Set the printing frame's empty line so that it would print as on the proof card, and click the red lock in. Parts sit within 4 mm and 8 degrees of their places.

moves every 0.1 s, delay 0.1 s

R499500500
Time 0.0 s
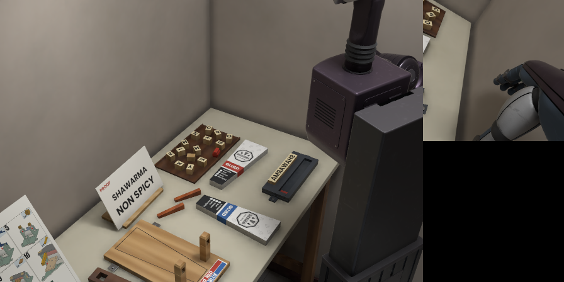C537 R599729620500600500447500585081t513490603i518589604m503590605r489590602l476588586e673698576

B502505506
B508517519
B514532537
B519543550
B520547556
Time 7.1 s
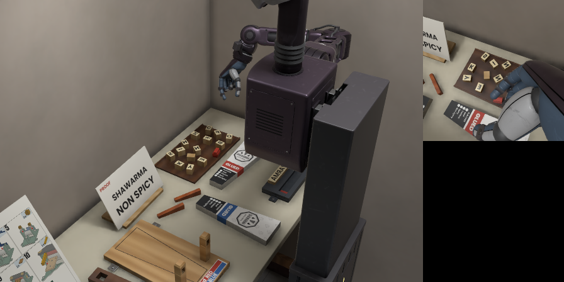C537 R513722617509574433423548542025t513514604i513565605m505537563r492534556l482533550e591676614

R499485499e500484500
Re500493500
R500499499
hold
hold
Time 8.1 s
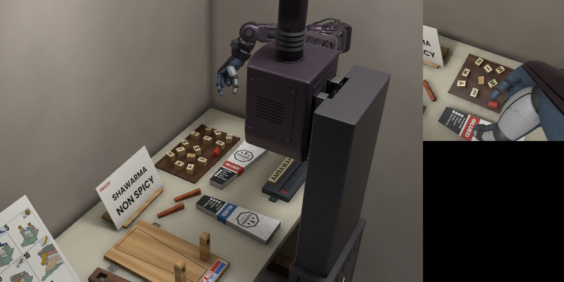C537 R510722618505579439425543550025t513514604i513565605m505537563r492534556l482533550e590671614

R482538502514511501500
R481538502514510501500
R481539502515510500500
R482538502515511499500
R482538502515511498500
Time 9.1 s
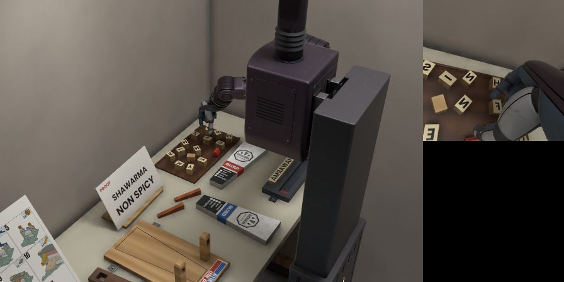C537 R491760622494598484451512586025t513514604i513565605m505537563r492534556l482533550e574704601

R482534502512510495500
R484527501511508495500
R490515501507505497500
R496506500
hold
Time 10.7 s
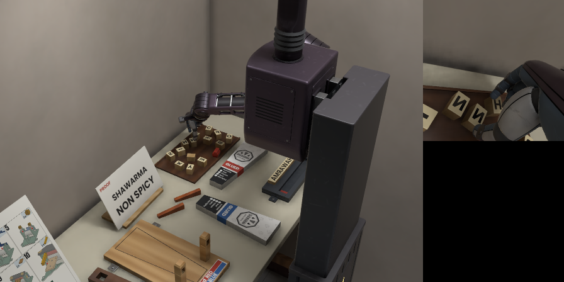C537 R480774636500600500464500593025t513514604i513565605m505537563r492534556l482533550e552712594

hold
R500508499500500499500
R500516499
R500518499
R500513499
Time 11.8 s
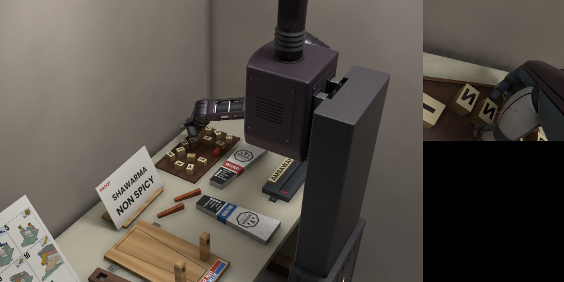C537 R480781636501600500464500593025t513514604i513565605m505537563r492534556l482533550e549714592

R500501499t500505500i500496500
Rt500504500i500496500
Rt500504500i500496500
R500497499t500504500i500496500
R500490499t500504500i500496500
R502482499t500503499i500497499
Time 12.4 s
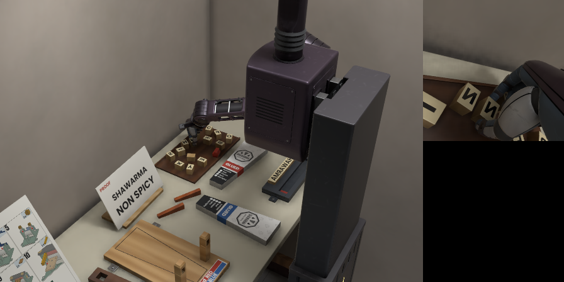C537 R480781636501600500464500593015t513520605i513559605m505537562r492534556l482533550e549714592

R508475497500498500500t500507498i501492498m500500498r500500498l500500498
R518473494499496500500t501512497i502488497m500500497
R535481489498493500500t501513497i502488497r500500497l501500498e546488513
R549492485498490499500t501513497i501488497m500500497l501501498e557484512
R557499483498489499500i501488497m500500497r500500498
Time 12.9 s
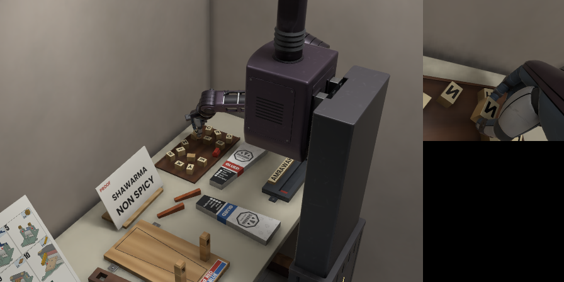C537 R487771634501600499460501592013t513522604i513558605m505537560r492534554l482533548e561711596

R557500483498489499500r500500498l500500498
R557500483498490498500m500500497r500500498l500500498
R556500483498490498500
R556500483498490499500m500500498r500500498l500500498
R556500483498489499500m500500498r500500498
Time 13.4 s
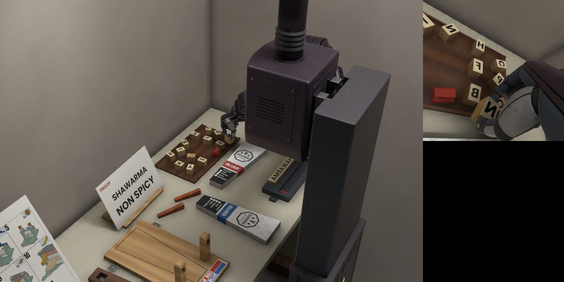C537 R516770626503600496444505583013t513522604i513558605m505537556r492534551l482534546e589699599

R557500483498489498500e533454508
R557500483498489498500m500501498r500501498l500501498
R556501483498490498500
R555501483498490498500
R548500484498491498500
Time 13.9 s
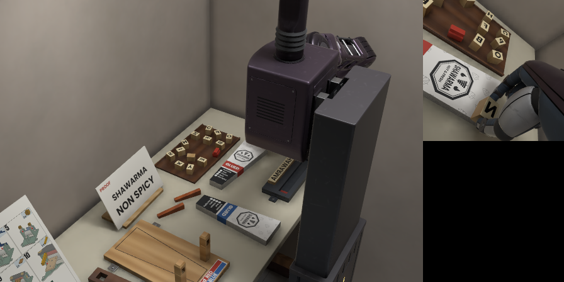C537 R544770618506600495430508571013t513522604i513558605m505538553r492535548l482534543e606678601

R541500487498492498500r500501499
R536501488498493498500e523495476
R530502491499495497500e530508459
R523500493500497498500e530518449
R517499495500497499500e522519454
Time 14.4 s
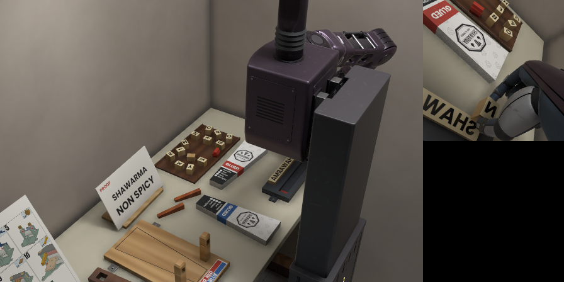C537 R564771612510599492421513560013t513522604i513558605m505538553r492536547l482535543e617671592

R515499495e515514463
R514500495500496499500e511511469
R514501495500496499500e508509473
R515501494500496499500e506508475
R517505494500496499500e504505482
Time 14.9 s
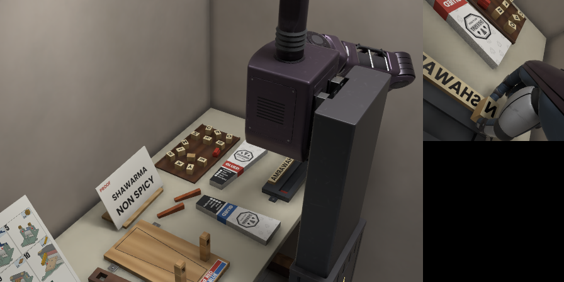C537 R573770610511599493419513557013t513522604i513558605m505538553r492536547l482535543e626678573

R518509494500496499500e502503489
R511508496e501501496
hold
hold
hold
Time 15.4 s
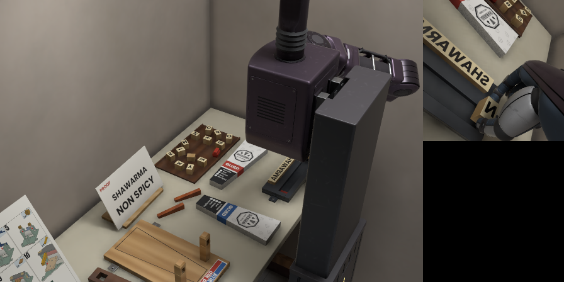C537 R579773608512599493416514553013t513522604i513558605m505538553r492536547l482535543e627679567

hold
hold
R499506499
R499512499499499500500
R499513499
R498509500
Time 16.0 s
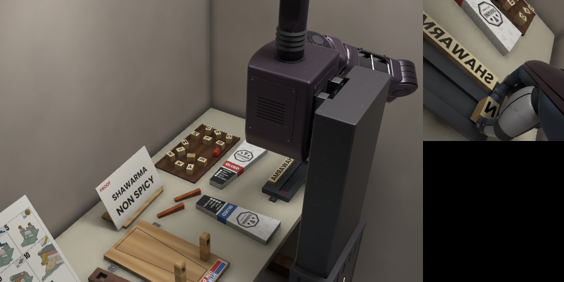C537 R580776608512599493416514552013t513522604i513558605m505538553r492536547l482535543e626680568

R497505501
R496502501501500501500
R497503500503500504500
R499505498505500508500
R500506498505500509500
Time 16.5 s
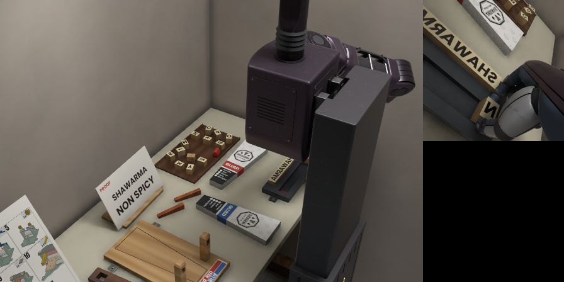C537 R579779608509599495415510552013t513521604i513557605m505538553r492536547l482535543e625681570

R503505501504501507500e483479550
R503502502e487489531
R502500501501500501500e494496512
Re498500503
hold
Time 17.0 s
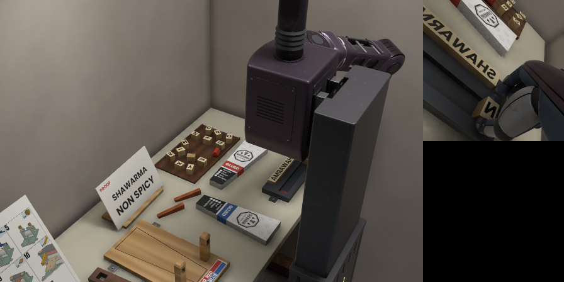C537 R580780609500600500415500553013t513521604i513557605m505538553r492536547l482535543e620674586

hold
hold
Rt501507499i501494499
R498499499t500501500i500500501
Rt500498500i500502500
R498498499t500496500i500504500e499497504
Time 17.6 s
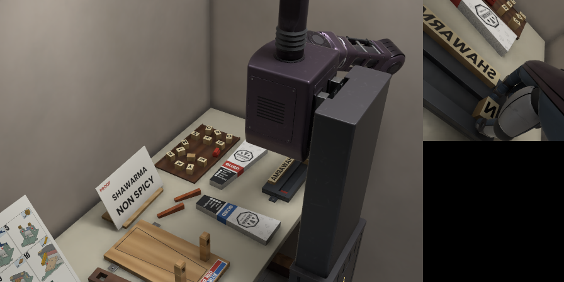C537 R580780608500600500415500553015t513521605i513558606m505538553r492536547l482535543e620674586

R497493498t500492499i500507499m500499502r500500501l500500501e490488521
R497485498t500493500i500507500m500499505r500497503l500499504e472476547
R498476500t500496500i500504500m500498506r500498505e459468558
R500470502m500499506r500499503e454467553
R500469501m500500505r500500502l501498503e457471540
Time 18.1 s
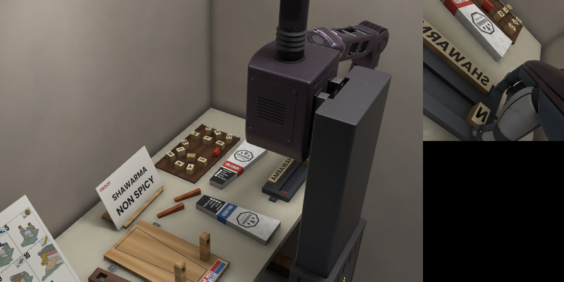C537 R580774608500600500415500553025t513513605i513566605m505536558r492533551l482534546e611666601

R500471499r500500502l501499503
R499482499
Rr500500502
R498499499r500500502l500500501
hold
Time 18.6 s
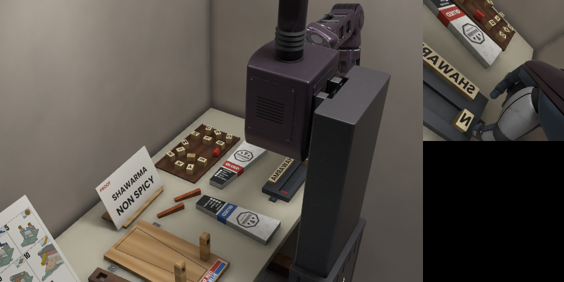C537 R580764609501600500415501553025t513513605i513566605m505536562r492534554l482533549e596656613

hold
Rr500500501
hold
R498500499
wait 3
R498499499
R493501498499500502500
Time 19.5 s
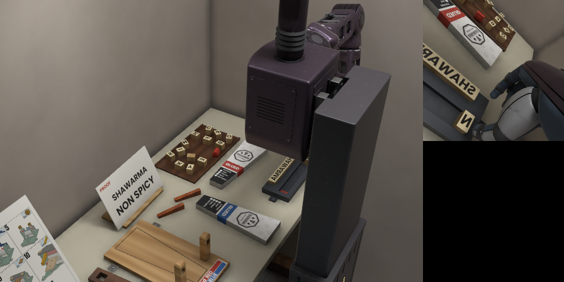C537 R580765608500600500415500553025t513513605i513566605m505536562r492534555l482532550e596657613

R484503495498499505500
R473505492496498508500
R462505489494496511500
R452505490494495514500
R443504491495493516500
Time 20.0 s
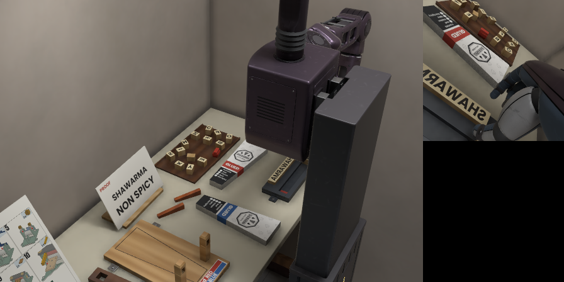C537 R568767605488599493414493550025t513513605i513566605m505536562r492534555l482532550e601660610

R437502495497492516500e519534476
R434500501500492514500e517539472
R433498510504494511500e512546469
R432496521508497508500e504553467
R435494532511502505500e494558467
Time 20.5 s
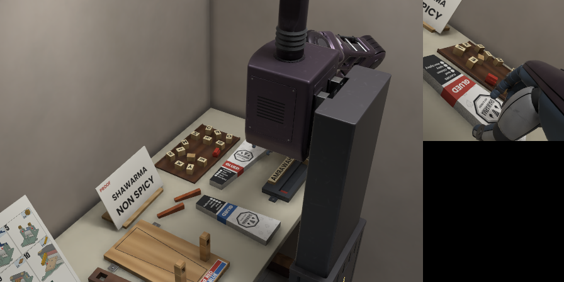C537 R536767606467594490412473539025t513513605i513566605m505536562r492534555l482532550e610677598

R441492544513508501500e482561466
R450490554512516498500e471561467
R460489564512525496500e459561467
R473489564508532495500e449557468
R485489557503537494500e441550468
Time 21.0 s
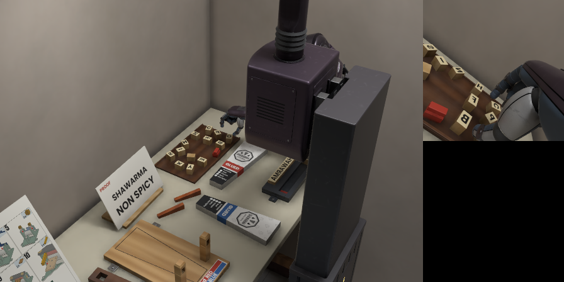C537 R511763631469594516423465553025t513513605i513566605m505536562r492534555l482532550e600706582

R496492548498541495500e434542470
R503496534495542496500e432533473
R507501520491542496500e431524475
R507504506488539497500e434515478
R506507495487535497500e438508480
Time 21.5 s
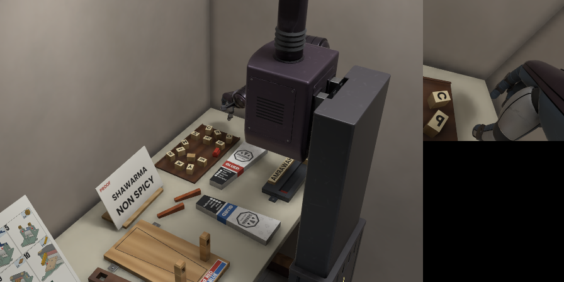C537 R511761650490597521472477593025t513513605i513566605m505536562r492534555l482532550e569725568

R504508487487531497500e446503483
R501507483488525498500e456499486
R500505483490520498500e465497489
R499504486492514499500e475497492
R499502491495508499500e485498496
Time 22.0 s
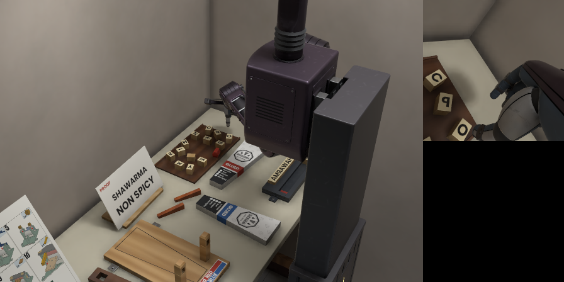C537 R513764643499600503516497599025t513513605i513566605m505536562r492534555l482532550e544726560

R499500495
hold
hold
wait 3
R501500499
hold
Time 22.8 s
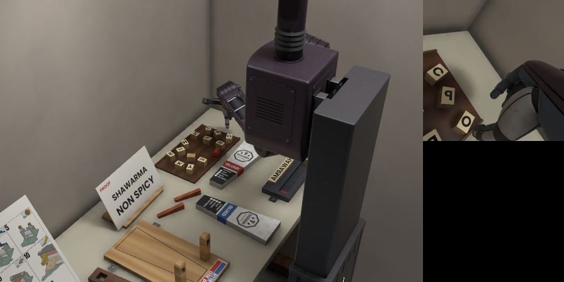C537 R513765642500600500521500598025t513513605i513566605m505536562r492534555l482532550e541726559

hold
hold
R500509499
R500520499
R500525499
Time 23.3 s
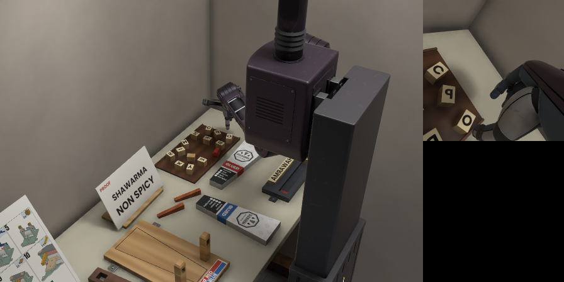C537 R513767641500600500520500598025t513513605i513566605m505536562r492534555l482532550e541726558

R500524500e507501505
R500521500e511501508
R500518499e513500510
R499514499e510500508
R500511499e508500507
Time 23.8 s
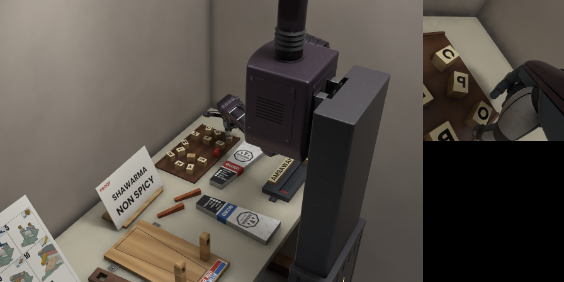C537 R513778642500600500521500598025t513513605i513566605m505536562r492534555l482532550e545726561

R500506499e504500504
Re502500502
hold
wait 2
R499500499t500505500i500495500
R499501499e504500504
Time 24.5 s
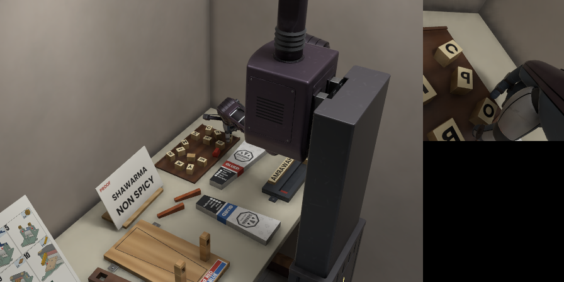C537 R513781642500600500521500598025t513513605i513565605m505536562r492534555l482532550e547726563

Rt500505500e504500504
R501501500t500505500i500495500
hold
R500497499t500504500i500495500
R499490499t499500500i500499500
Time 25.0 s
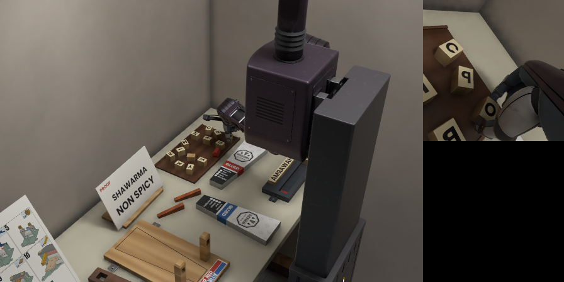C537 R513781642500600500521500598015t513520605i513559605m505536562r492534555l482532550e548726564

R500482498t500505499i500495499
R506475495499495500500t500511497i501490497m500500498r500500498l500501498
R514473491499489500500t501514496i501487496m500500497l501500498
R529481483498482500500r500500497
R540493476497478500500t502514497i502487497m500500497l501500498
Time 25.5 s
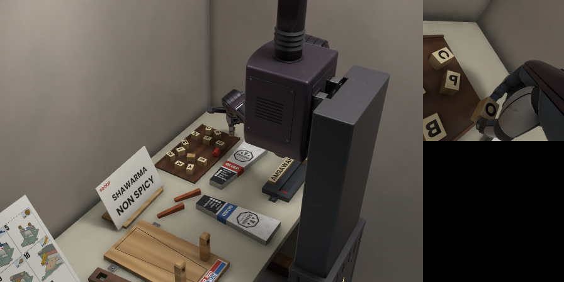C537 R517771639500600499511501599013t513521604i513557605m505536560r492534554l482533548e552727561

R547499471497475499500t501513497m500500497r500500498e572494484
R547499471497474500500r500500498l500500498
R547500470497473500500m500500497r500500498l500500498
R547500471497474499500
R547500471497475499500m500500498r500500498l500500498
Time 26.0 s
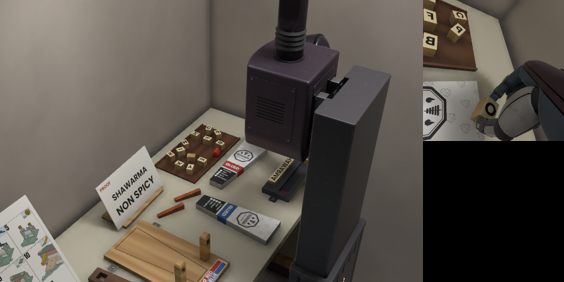C537 R540770626502600495468506595013t513522604i513557605m505537556r492533551l483533546e586723554

R547500471497474499500
R547500471497474499500m500501498r500501498l500501499
R546500471497474498500
R545500472497475498500
R542502473498477498500e535447514
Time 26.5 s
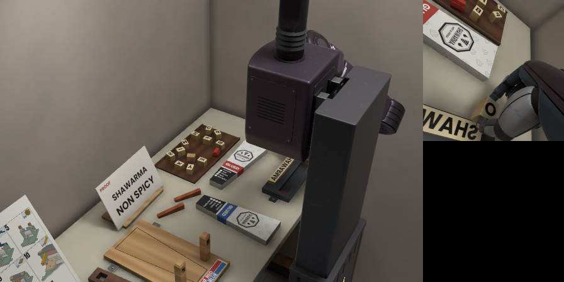C537 R564770611508599493431511571013t513522604i513557605m505537553r492534548l482534544e616701553

R533506479498482498500r499501499l500501499e521464509
R522510485499488498500e508484504
R510508493499494499500e502495502
hold
hold
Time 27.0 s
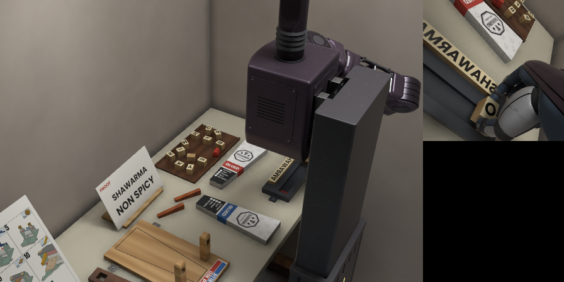C537 R577773604512599493416514553013t513522604i513557605m505537553r491535548l482535543e626686557

hold
hold
hold
R497499500
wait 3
R499507499500500501500
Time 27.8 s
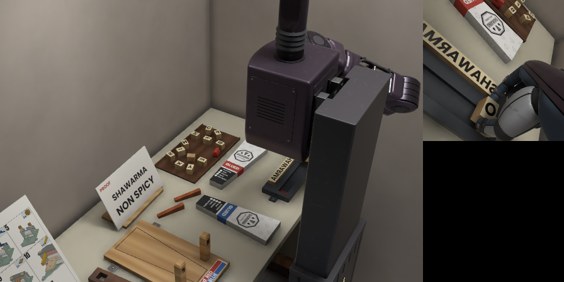C537 R576773604512599493416514553013t513522604i513557605m505537553r491535547l482535543e626686557

R500513499
R499514499
R499509500
R497505500500501500500
R496502501501501501500
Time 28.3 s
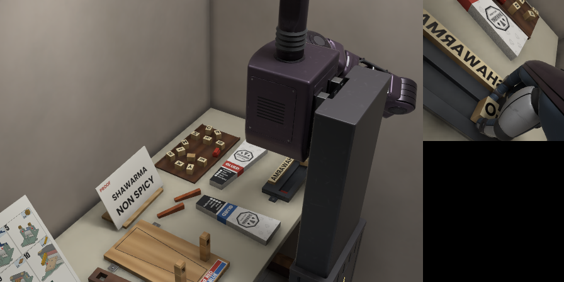C537 R577778604511599492416513553013t513522604i513557605m505537553r491535547l482535543e625688558

R497503499503500504500
R500504499505499508500e503491509
R503505499505500508500t502514496r500501499e502495504
R504505501505501507500e500502495
hold
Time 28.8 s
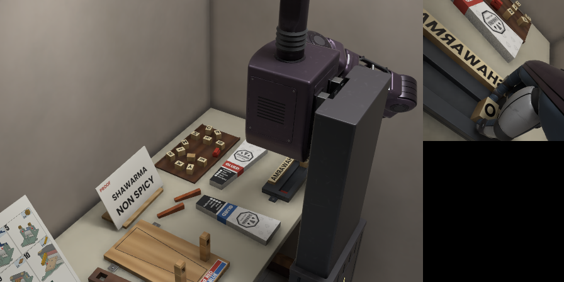C537 R577780604501600498416502554013t513521604i513556605m505537553r491535547l482535543e625687559

R500501500
hold
hold
hold
Rt500507499i500494499
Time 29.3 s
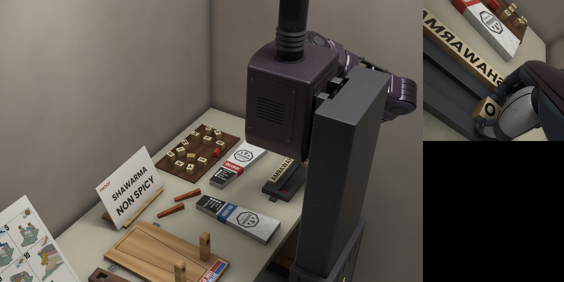C537 R577781604499600500416499554013t514521604i513557605m505537553r492536547l482535543e625688557

R498499499t499500500i500500501
Rt500498500i500502500
R498498500t500496500i500504500
R498492500t500493500i500507499m500499502r500500501l500500501e502498496
R497486500m500500505r500498505l501498502e503497491
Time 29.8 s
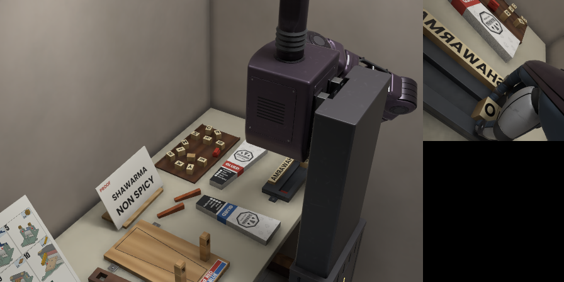C537 R577780604499600500416499554018t513518604i513560606m505537553r492536547l482535543e625688558

R489482501500501500500m500499506r500499504l500498504e501500489
R478482504500503500500t500499500m500499506l500499503e495511486
R464488509500506500500m500500505r500498503l500500502e484529482
R453495513500508500500r500498503l500501503e472545482
R447499515500508500500r500499503e463550488
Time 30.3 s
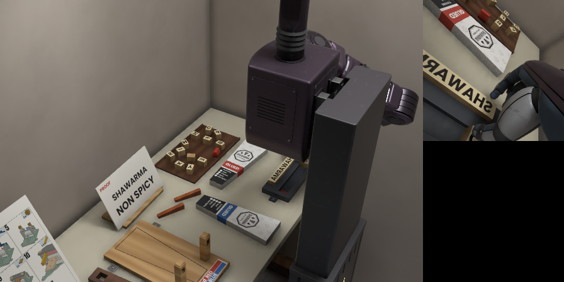C537 R568773607499600500419499559025t513513604i513565605m505536561r492533552l482533547e623692551

R445500515500508499500l500500502e459546495
R447499515500508499500e459539503
R447499515501508500500r500501501e457535506
R446500514501508500500l501500501
R446500514500508500500
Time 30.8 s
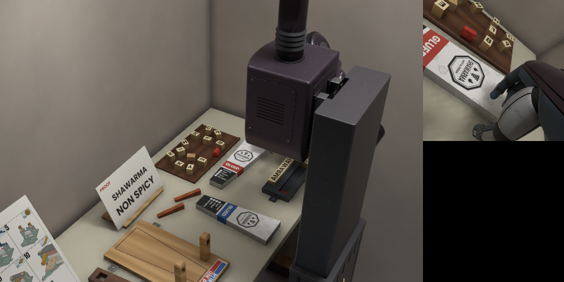C537 R542773614499600500428499569025t513514604i513565605m505537562r492533555l482533549e604714549

R445500514500508500500
R446499514500508499500l500499500e453518516
R446499514500508499500e455513519
R447499514500508500500e459508525
R447500514500508500500e458506524
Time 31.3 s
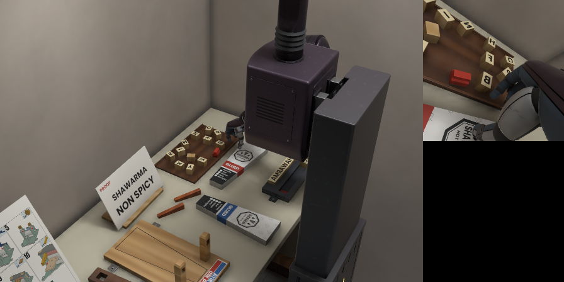C537 R515773621500600500438500579025t513514604i513565605m505537562r492534555l482533550e579725555

R448500514501508500500e458502525
R446500514501508500500e455499524
R447499514500508500500e456495526
R448499513500508500500e453492524
R450499513500508500500e455489524
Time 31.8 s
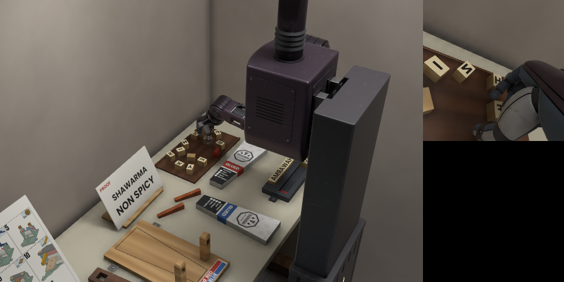C537 R489773628500600500450500587025t513514604i513565605m505537562r492534555l482532550e557726567

R458502510500507500500e460488518
R469503508500505500500e470489515
R483503504e484493508
Re494497504
hold
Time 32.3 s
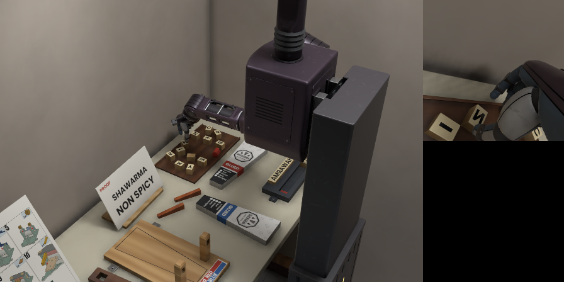C537 R472774633500600499458501591025t513514604i513565605m505537562r492534555l482532550e540721576

hold
hold
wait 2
R501499498
R502499498
hold
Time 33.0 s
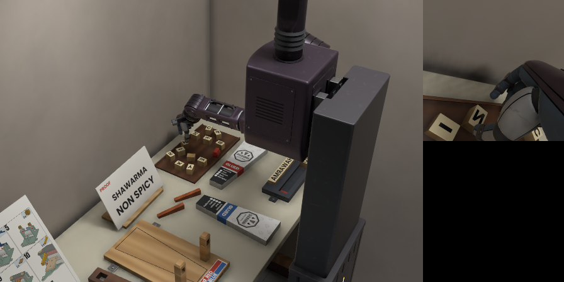C537 R473774633500600500458501591025t513514604i513565605m505537562r492534555l482532550e540721576

hold
hold
R500508499501501500500
R500515499e498498503
R500517499e499497505
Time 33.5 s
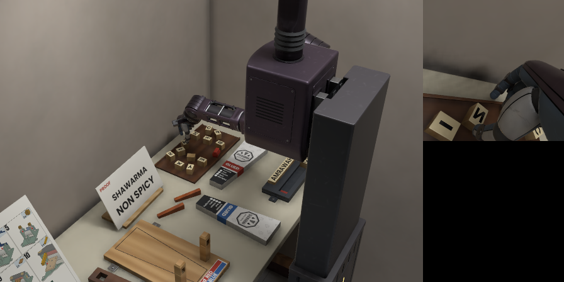C537 R473776633500600500458500591025t513514604i513565605m505537562r492534555l482532550e540721575

R500512500e500497506
R500507499e500499503
Re501500502
hold
hold
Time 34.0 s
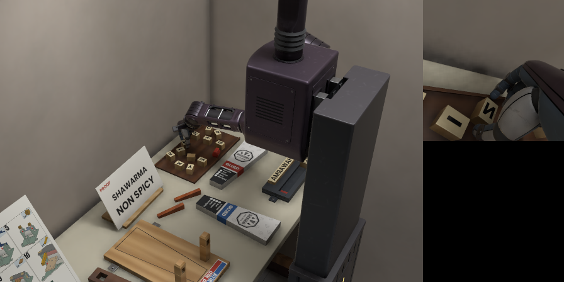C537 R473781633500600500458500591025t513514604i513565605m505537562r492534555l482532550e539720577

hold
Rt500505500i500495500
R499500499
R499501499
Rt500504500i500496500
Rt499504500i499496500
R501498499t499504500i499496500
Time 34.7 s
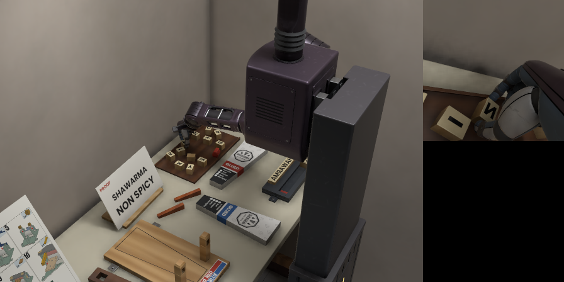C537 R473781633500600500458500591018t513518605i513560605m505537562r492534555l482532550e539720577

R501490499t500504500i500495500
R501481499t501504499i501496499
R505473498498498499500t501509498i502491498m500500498r500500498l500501498
R513471495496496498500t501514496i502487496m500500497l501500498
R528480490493494497500r500500497
